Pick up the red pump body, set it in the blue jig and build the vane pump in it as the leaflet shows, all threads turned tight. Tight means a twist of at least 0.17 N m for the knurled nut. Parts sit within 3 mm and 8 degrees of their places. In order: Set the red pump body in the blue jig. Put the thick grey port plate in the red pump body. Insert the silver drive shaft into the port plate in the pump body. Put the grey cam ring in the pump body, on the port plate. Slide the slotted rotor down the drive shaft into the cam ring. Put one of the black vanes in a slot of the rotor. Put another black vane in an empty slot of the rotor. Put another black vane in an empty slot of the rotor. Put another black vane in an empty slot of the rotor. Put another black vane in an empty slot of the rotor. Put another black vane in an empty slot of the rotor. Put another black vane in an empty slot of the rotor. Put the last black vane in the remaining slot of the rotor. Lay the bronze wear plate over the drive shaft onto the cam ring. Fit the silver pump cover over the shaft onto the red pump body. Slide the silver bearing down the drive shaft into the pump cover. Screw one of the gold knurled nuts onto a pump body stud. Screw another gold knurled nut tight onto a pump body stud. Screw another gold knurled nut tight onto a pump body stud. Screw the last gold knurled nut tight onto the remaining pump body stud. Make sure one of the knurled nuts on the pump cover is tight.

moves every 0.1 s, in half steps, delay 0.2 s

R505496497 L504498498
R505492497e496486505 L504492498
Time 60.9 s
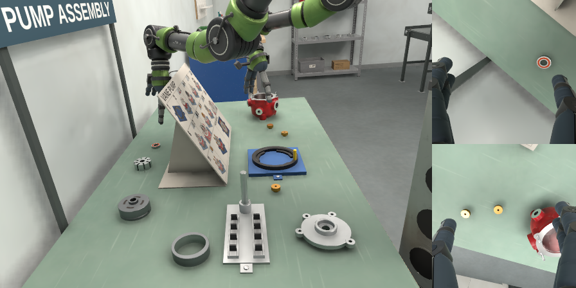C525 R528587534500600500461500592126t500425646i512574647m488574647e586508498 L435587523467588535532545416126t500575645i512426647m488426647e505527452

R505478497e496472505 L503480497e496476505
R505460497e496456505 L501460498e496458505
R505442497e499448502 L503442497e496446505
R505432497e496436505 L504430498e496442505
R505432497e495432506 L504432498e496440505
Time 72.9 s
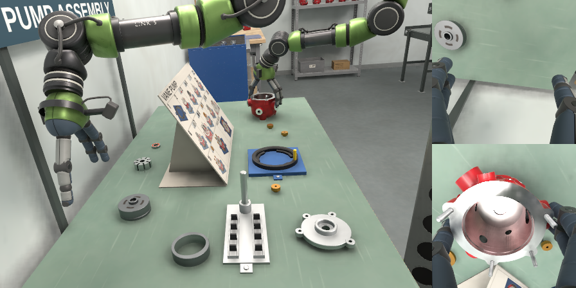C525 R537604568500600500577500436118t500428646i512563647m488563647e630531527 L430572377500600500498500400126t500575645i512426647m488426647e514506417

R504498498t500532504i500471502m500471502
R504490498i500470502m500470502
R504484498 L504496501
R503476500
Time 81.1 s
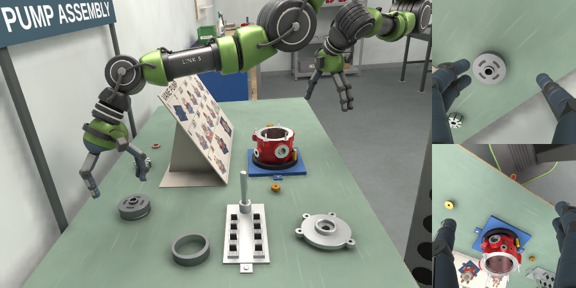C525 R578582485499600500557500418126t500425646i512574647m488574647e653532529 L434596407501600501412502452088t500553646i512448647m488448647e533521428

R606508542501474498500 L508526533500534503500
R580504527498478499500
R548500512498486499500 L502502504
R524500505
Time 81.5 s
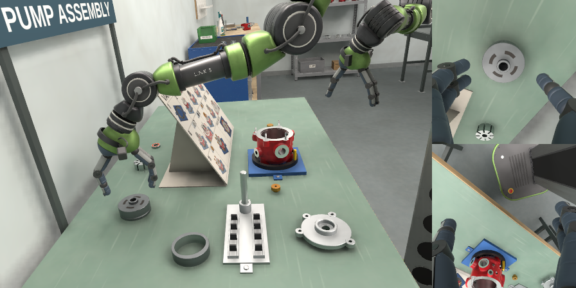C525 R597584493500600500569501427126t500425646i512574647m488574647e665527546 L435602415500600500403500475088t500553646i512448646m488448646e535522429

hold
hold
hold
hold
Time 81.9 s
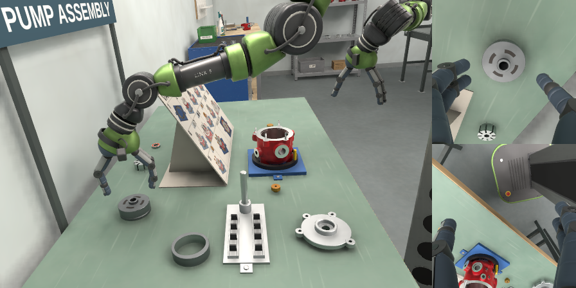C525 R600584494500600500571500429126t500425646i512574647m488574647e667526549 L435602415500600500403500476088t500553646i512448646m488448646e535522429

L503514500
L502534501
L502550501
L502554501
L503550500
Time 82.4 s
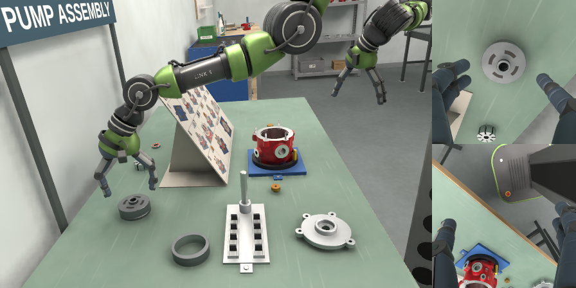C525 R600584494500600500571500429126t500425646i512574647m488574647e667526549 L435605415500600500403500475088t500553646i512448646m488448646e533521429

L503538500
L504522501
hold
hold
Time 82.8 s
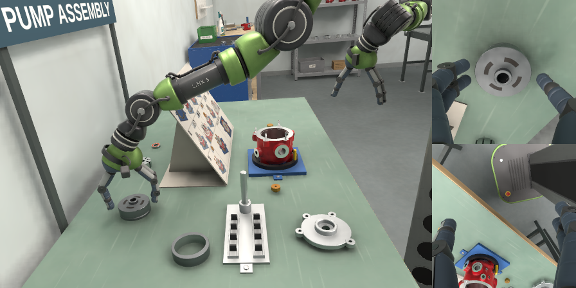C525 R600584494500600500571500429126t500425646i512574647m488574647e667526549 L435614415500600500403500475088t500553646i512448646m488448646e529519428

Lt500496500i500504500m500504500
Lt500495500i500505500m500505500
Lt500495500i500505500m500505500
Lt500495500i500505500m500505500
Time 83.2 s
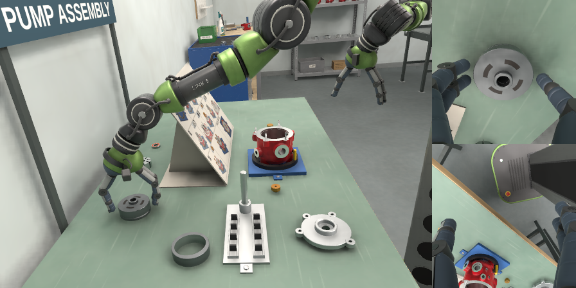C525 R600584494500600500571500429126t500425646i512574647m488574647e667526549 L435614415500600500403500475085t500551646i512450646m488450646e529519429

Lt500495500i500505500m500505500
Lt500495500i500505500m500505500
Lt500500499i500505500m500505500
Lt500495500
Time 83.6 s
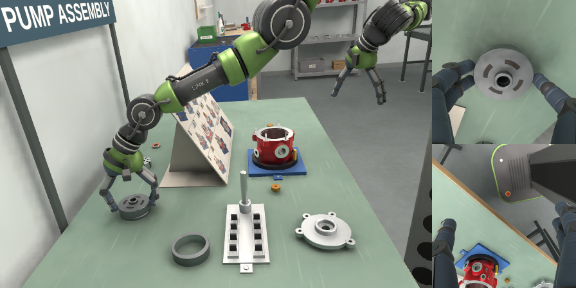C525 R600584494500600500571500429126t500425646i512574647m488574647e667526549 L435614415500600500403500475073t500546645i512457646m488456646e529519429

Lt500481498i500513499m500513499
Lt500469494i500522497m500522497
Lt500466492i500525496m500525496
L503492500t500466491i500527495m500527495
L504486501t500467492m500528495
L503480500
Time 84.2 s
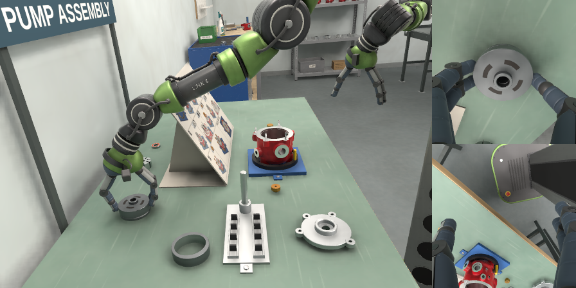C525 R600584494500600500571500429126t500425646i512574647m488574647e667526549 L435614415500600500403500475069t500543645i512457646m488457646e529519428

L502474501i500528495
hold
hold
L503482500
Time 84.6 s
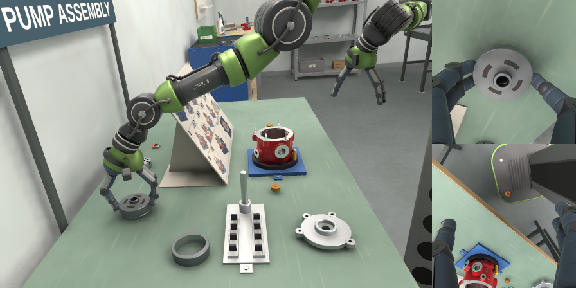C525 R600584494500600500571500429126t500425646i512574647m488574647e667526549 L435613415500600500403500475068t500543645i512457646m488457646e531520429

hold
hold
hold
L502492501
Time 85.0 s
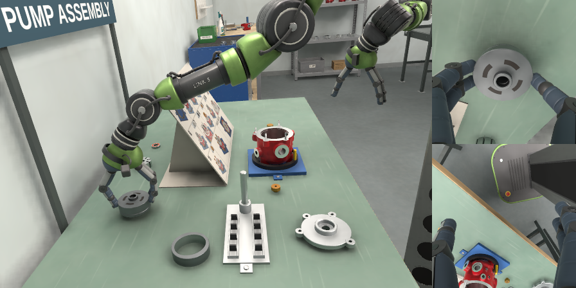C525 R600584494500600500571500429126t500425646i512574647m488574647e667526549 L435611415500600500403500475068t500543645i512457646m488457646e531521429

hold
hold
hold
L499468510
L496442520500502500500
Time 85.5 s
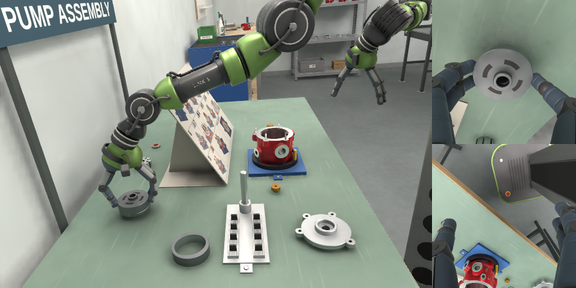C525 R600584494500600500571500429126t500425646i512574647m488574647e667526549 L435611415500600500403500475068t500543645i512457646m488457646e531520429

L492406527
L489380531501502498500
L489362531
L491352532
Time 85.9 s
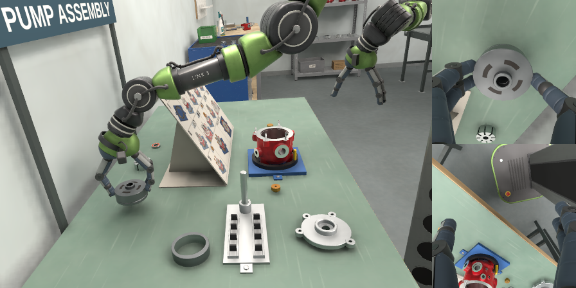C525 R600584494500600500571500429126t500425646i512574647m488574647e667526549 L433600419500600500403500476068t500543645i512457646m488457646e534522430

L494350532
L497348534501502498500
L505350536
L514352539501504498500
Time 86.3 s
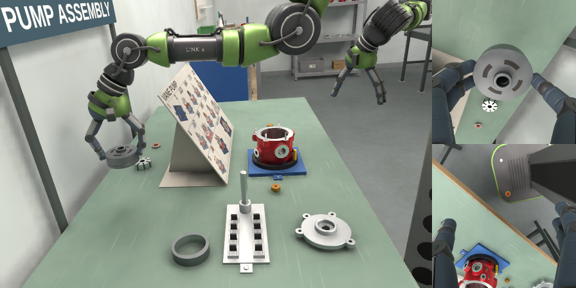C525 R600584494500600500571500429126t500425646i512574647m488574647e667526549 L432577424501600501403501477068t500543645i512457646m488457646e535523432

L530356542501504498500
L546362545501504498500
L570380550501506498500
L593402554502508501500
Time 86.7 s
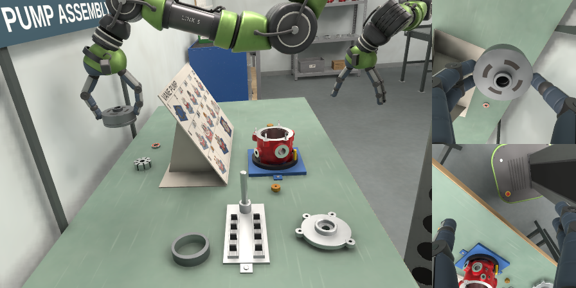C525 R600584494500600500571500429126t500425646i512574647m488574647e667526549 L435554431501600501402501479068t500543645i512457646m488457646e535523434

L614434554502510501500
L628462553500512500500
L637492550500512500500
L638514549498514499500
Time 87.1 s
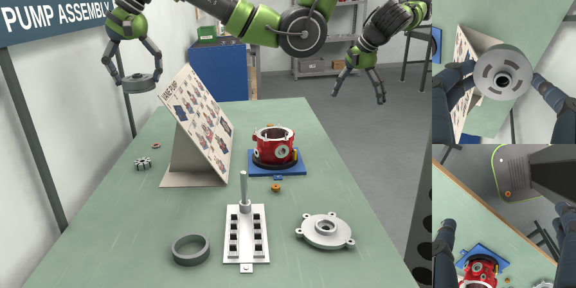C525 R600584494500600500571500429126t500425646i512574647m488574647e667526549 L454541441500600502401500485068t500543645i512457646m488457646e545527436

L635534546498518499500
L631548545498520499500
L628560542498522499500
L625566540496522499500
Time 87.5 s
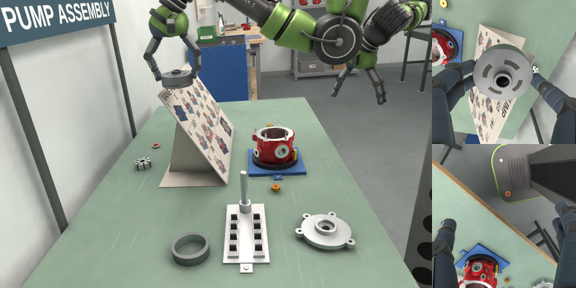C525 R600584494500600500571500429126t500425646i512574647m488574647e667526549 L473547448500600501400500493068t500543645i512457646m488457646e566532436

L623570538496524499500
L620574536496526499500
L619576534497526497500
L616578532498528499500
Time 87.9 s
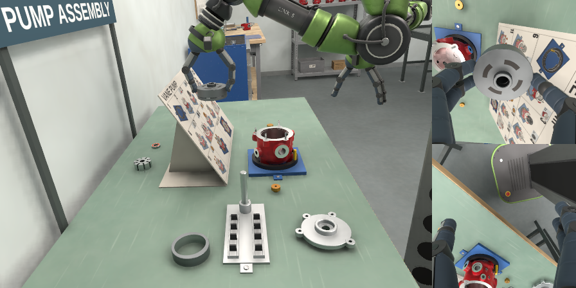C525 R600584494500600500571500429126t500425646i512574647m488574647e667526549 L493559455500600498400500507068t500543645i512457646m488457646e589532431

L615580529498528499500
L615582526501530498500
L612582523503532497500
L606578521504532498500
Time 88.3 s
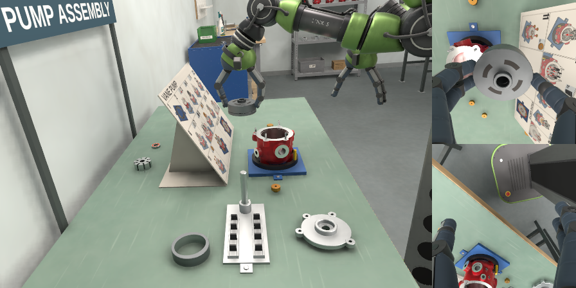C525 R600584494500600500571500429126t500425646i512574647m488574647e667526549 L514575461500600496403501525068t500543645i512457646m488457646e606527420

L589562519507530498500
L571546516507524498500
L543524511506516500500
hold
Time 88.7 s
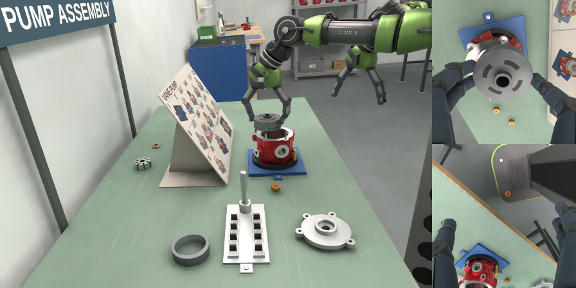C525 R600584494500600500571500429126t500425646i512574647m488574647e667526549 L528586464501600499408501540068t500543645i512457646m488457646e614521408

hold
hold
hold
hold
L502502501
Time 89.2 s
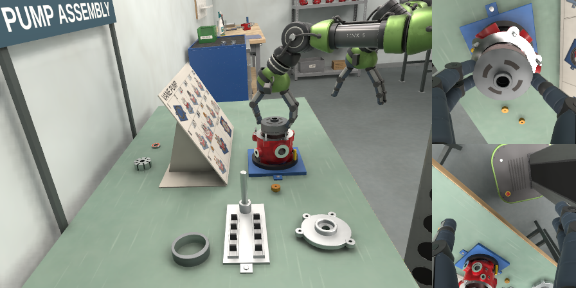C525 R600584494500600500571500429126t500425646i512574647m488574647e667526549 L530587465500600500410500543068t500543645i512457646m488457646e615520406

L500510503501500498500
L499514502
L500514500
hold
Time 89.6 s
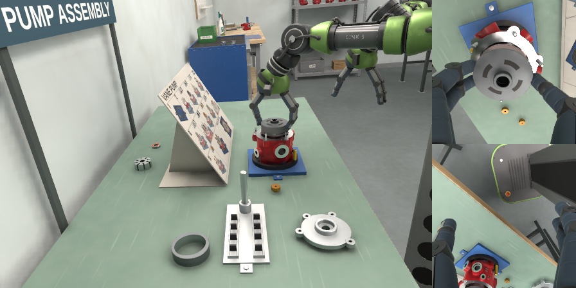C525 R600584494500600500571500429126t500425646i512574647m488574647e667526549 L530590465501600500410501543068t500543645i512457646m488457646e614520407

hold
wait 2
L502500501
L500512500t500475496i500521497m500521497
L500512500t500491500i500507500m500507500
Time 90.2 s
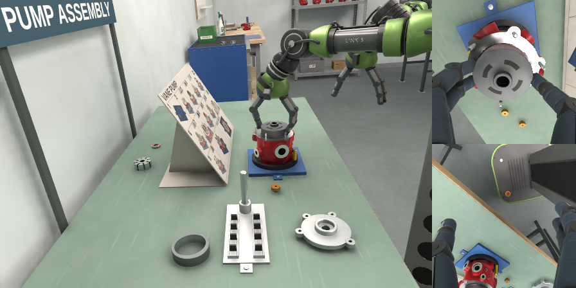C525 R600584494500600500571500429126t500425646i512574647m488574647e667526549 L530591465501600501410501543068t500543645i512457646m488457646e614520407

Lt500501500i500499500m500499500
Lt500502500i500498500m500498500
Lt500506500i500495500m500495500
Lt500507500i500494500m500494500
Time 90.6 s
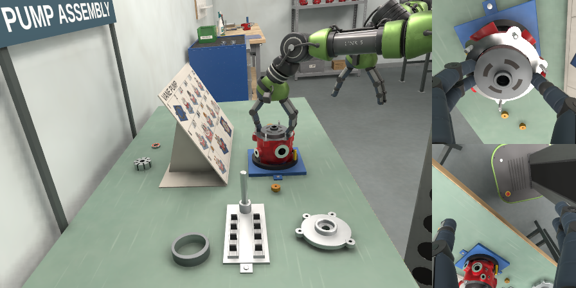C525 R600584494500600500571500429126t500425646i512574647m488574647e667526549 L530593465501600501410501543068t500542645i512458647m488457647e614521408

hold
hold
hold
hold
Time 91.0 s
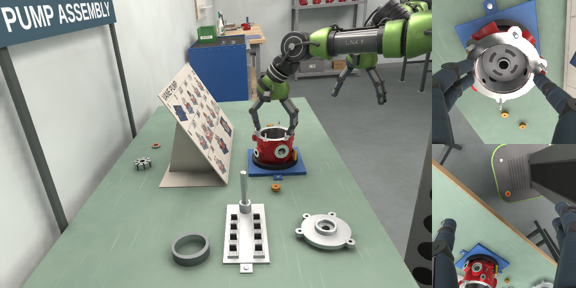C525 R600584494500600500571500429126t500425646i512574647m488574647e667526549 L530593465501600501410501543081t500550645i512452647m488451647e614521408

hold
hold
L500500500
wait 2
L500478500
L497456497500494500500t500495500i500504500m500504500
L491436486497472500500t500487500i500512500m500512500
L480432472491448498500t500487500i500512500m500512500
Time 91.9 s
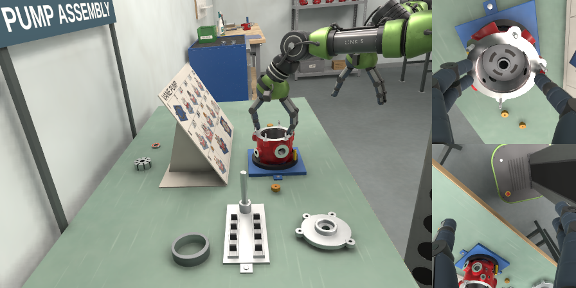C525 R600584494500600500571500429126t500425646i512574647m488574647e667526549 L530590465501600501409501542080t500549645i512452647m488452647e614520407

L465442451487424497500t500488500i500512500m500512500
L451458434481412494500t500488500i500512500m500512500
L442476415480404493500t500488500i500512500m500512500
L436488400480404493500t500489500i500512500m500512500
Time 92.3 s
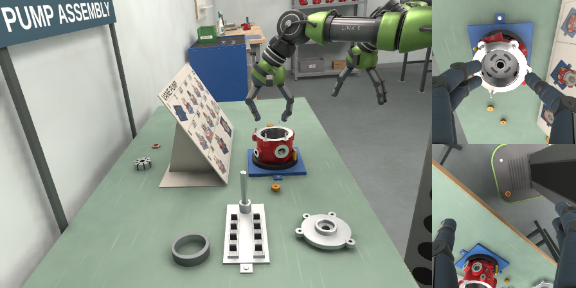C525 R600584494500600500571500429126t500425646i512574647m488574647e667526549 L525580458504600496400504507049t500533645i512467647m488467647e612522410

L435500383484402497500t500496499i500504499m500504499
L437508368489402501500t500487496i500511497m500511497
L442516354495404506500t500498499i500503499m500503499
L447520345499406513500t500490497i500509498m500509498
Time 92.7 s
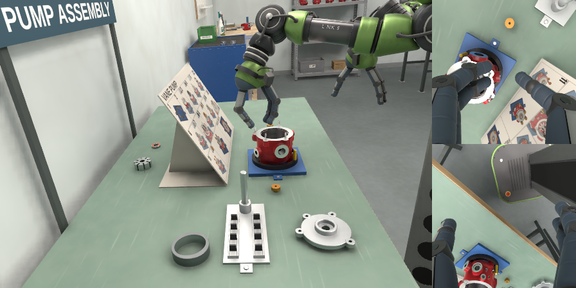C525 R600584494500600500571500429126t500425646i512574647m488574647e667526549 L514580437511599492415505447022t500519643i512480645m488480645e606527424

L454522346504414517500t500504503i500498502m500499502
L460520357504422520500t500497500i500503500m500503500
L471516382502438515500t500506503i500496502m500496502
L480512411502454513500t500504501
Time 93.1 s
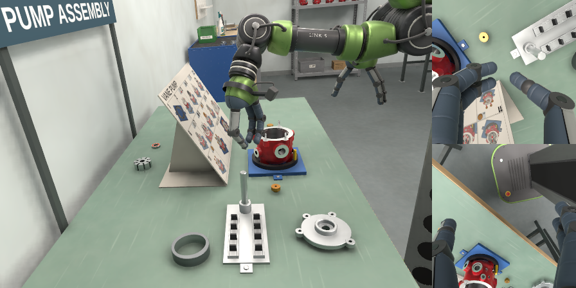C525 R600584494500600500571500429126t500425646i512574647m488574647e667526549 L506583416506600499446502416019t500518644i512482646m488482646e599530435

L488508447499472507500i500497501m500497501
hold
L499502492499496502500
hold
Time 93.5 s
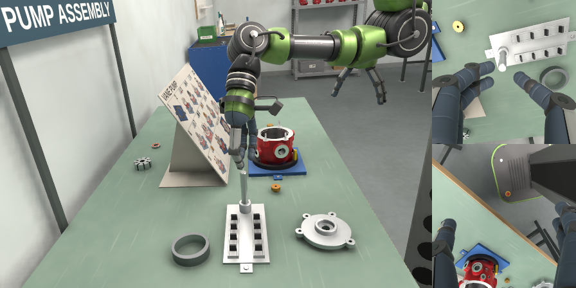C525 R600584494500600500571500429126t500425646i512574647m488574647e667526549 L503585404500600500464501407026t500522645i512479647m488479647e594531438

hold
hold
L500516503
L498536506
L498554506
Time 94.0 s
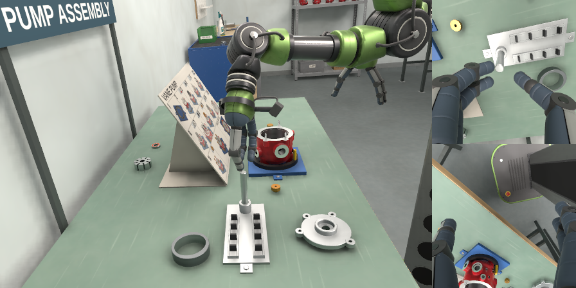C525 R600584494500600500571500429126t500425646i512574647m488574647e667526549 L504585404500600500465500406026t500522645i512479647m488479647e594531438

L499562504
L500564503
L502562501
L503554500
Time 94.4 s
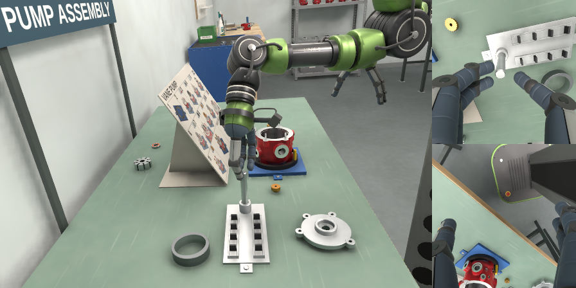C525 R600584494500600500571500429126t500425646i512574647m488574647e667526549 L503595405500600500465500406026t500522645i512479647m488479647e593531437

L503542500
hold
hold
L500502500
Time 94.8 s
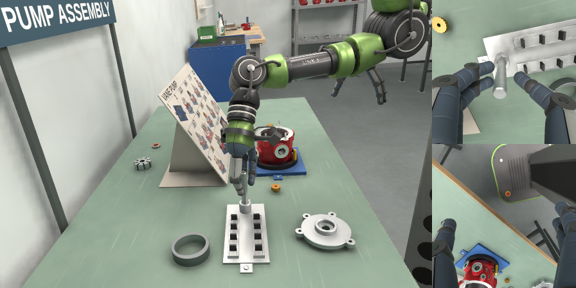C525 R600584494500600500571500429126t500425646i512574647m488574647e667526549 L503602405500600500465500406026t500522645i512479647m488479647e593531437

Lt500496500i500505500m500505500
Lt500495500
Li500506500m500506500
Lt500495500i500506500m500506500
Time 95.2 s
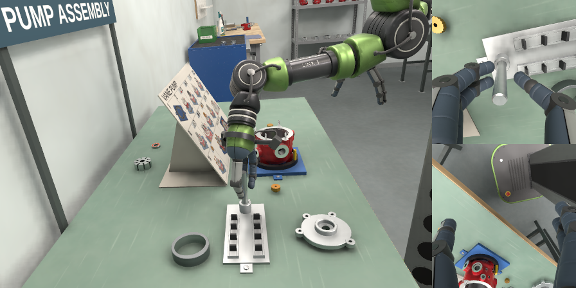C525 R600584494500600500571500429126t500425646i512574647m488574647e667526549 L503603405500600500465500406022t500520645i512481647m488481647e593531437

Lt500495500i500506500m500506500
Lt500495500i500506500m500506500
Lt500495500i500506499m500506499
Lt500501500i500503499m500501499
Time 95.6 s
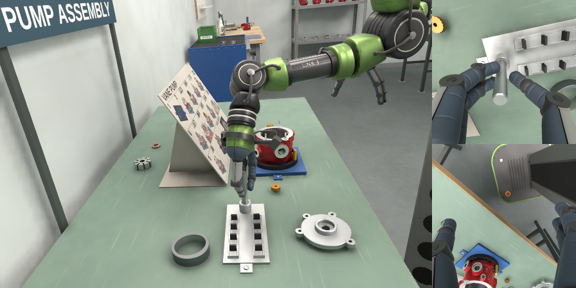C525 R600584494500600500571500429126t500425646i512574647m488574647e667526549 L503603405500600500465500406009t500514645i512488647m488488647e593531437

Lt500496498i500503498m500503498
Lt500492496i500506497m500506497
L501498498t500489495i500507497m500508497
L501488498i500507497
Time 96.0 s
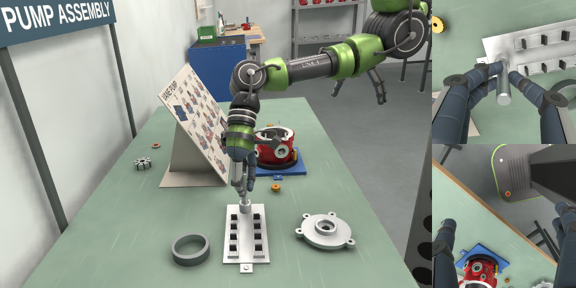C525 R600584494500600500571500429126t500425646i512574647m488574647e667526549 L503603405500600500465500406005t500513645i512491646m488490646e593531437

L501478498
L501472498
L503470500
L503468500
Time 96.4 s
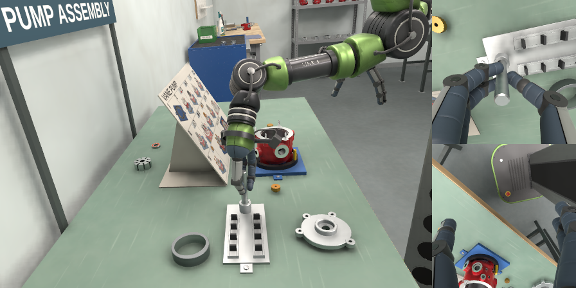C525 R600584494500600500571500429126t500425646i512574647m488574647e667526549 L503601405500600500465500406003t500511644i512491646m488491646e593531437

L502470501
L500478500
hold
hold
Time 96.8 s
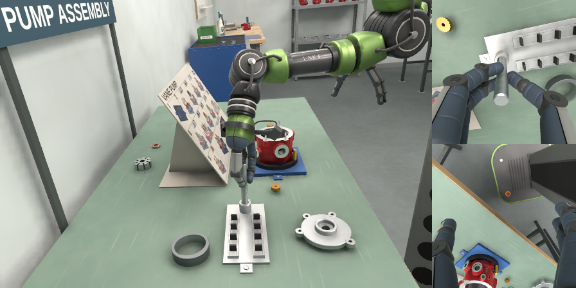C525 R600584494500600500571500429126t500425646i512574647m488574647e667526549 L503596405500600500465500406003t500511644i512491646m488491646e594531437

hold
hold
L503488524500512500500
L505476549501526498500
L507458586501546498500
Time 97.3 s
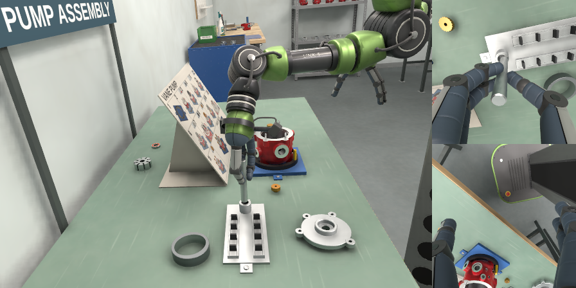C525 R600584494500600500571500429126t500425646i512574647m488574647e667526549 L503596405500600500464500407003t500511644i512491646m488491646e594531437

L509446614500562497500
L515438638501576496500
L520432650501584496500
L530434651504590495500
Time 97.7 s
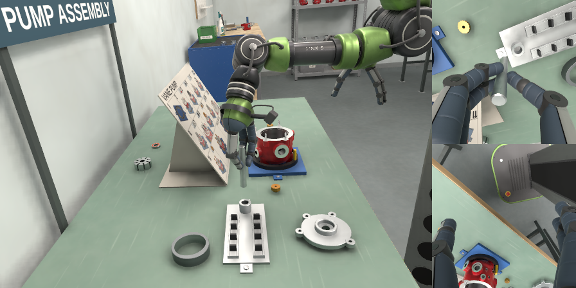C525 R600584494500600500571500429126t500425646i512574647m488574647e667526549 L504589420501600500441501419003t500511644i512491646m488491646e600529433

L540438646503594497500
L553450634504596498500
L568464620506596500500
L585484598507594498500
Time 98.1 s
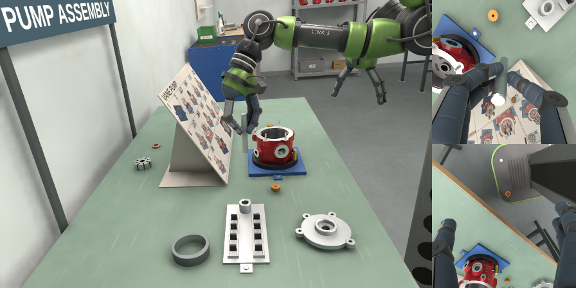C525 R600584494500600500571500429126t500425646i512574647m488574647e667526549 L508578444503600498409502459003t500511644i512491646m488491646e605528424

L596500578505590497500
L592512556505576497500
L575516539504560495500
L547512522503536497500
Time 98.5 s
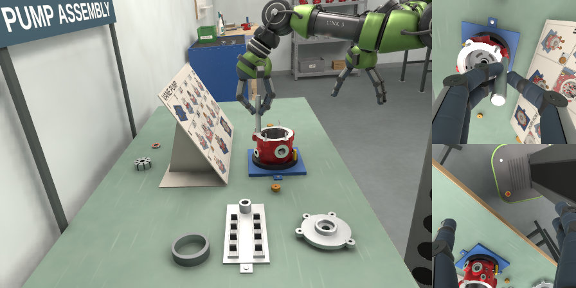C525 R600584494500600500571500429126t500425646i512574647m488574647e667526549 L522576461503600498401504511003t500511644i512491646m488491646e610523412

L522506511503518497500
hold
L502500501
hold
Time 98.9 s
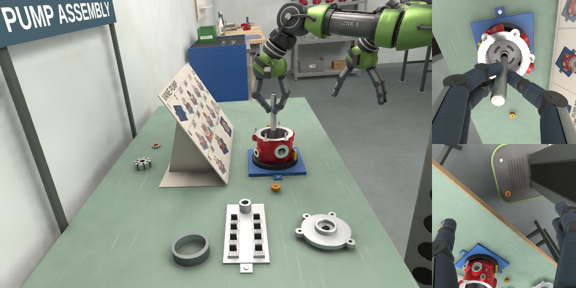C525 R600584494500600500571500429126t500425646i512574647m488574647e667526549 L529578465505600499405505532003t500511644i512491646m488491646e612521407

hold
L502520501
L502538504
L502550504
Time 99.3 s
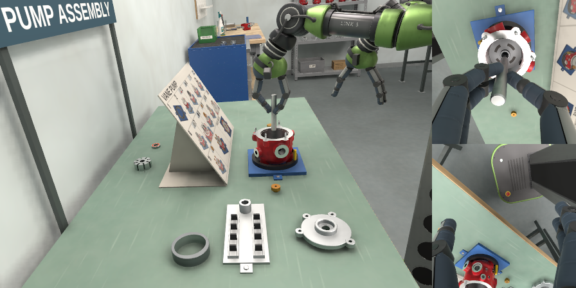C525 R600584494500600500571500429126t500425646i512574647m488574647e667526549 L529578465505600499405505532003t500511644i512491646m488491646e612521408

L502548504500500497500
L500538503
L500528503
hold
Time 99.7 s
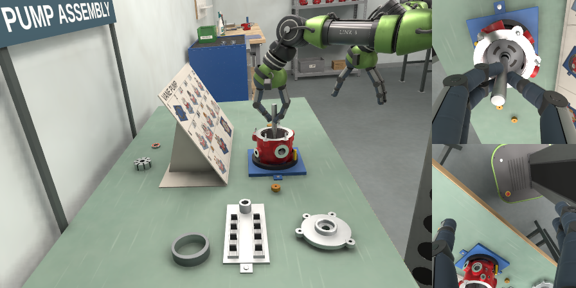C525 R600584494500600500571500429126t500425646i512574647m488574647e667526549 L530587466506600499405506532003t500511644i512491646m488491646e611522408

hold
hold
hold
L501514498
L500526500
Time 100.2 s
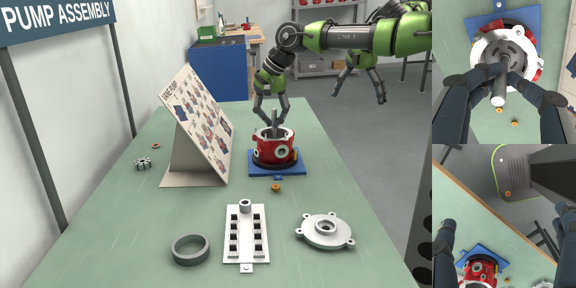C525 R600584494500600500571500429126t500425646i512574647m488574647e667526549 L530589466506600499405506532003t500511644i512491646m488491646e610522408

L500534500
L500530500t500494498i500506498m500506498
L501520498t500498499i500502499m500502499
Lt500501500i500499500m500499500
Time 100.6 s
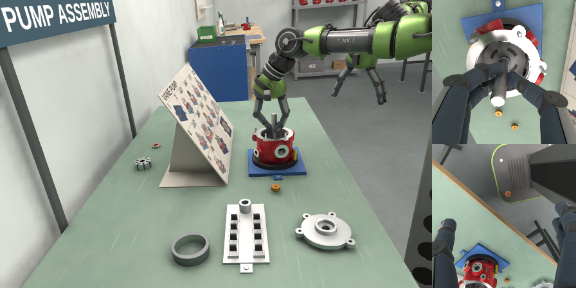C525 R600584494500600500571500429126t500425646i512574647m488574647e667526549 L530593466506600499405506532003t500511644i512491646m488491646e610523409

Lt500502500i500498500m500498500
Lt500503500i500497500m500497500
Lt500504500i500496500m500495500
Lt500509500i500489500m500489500
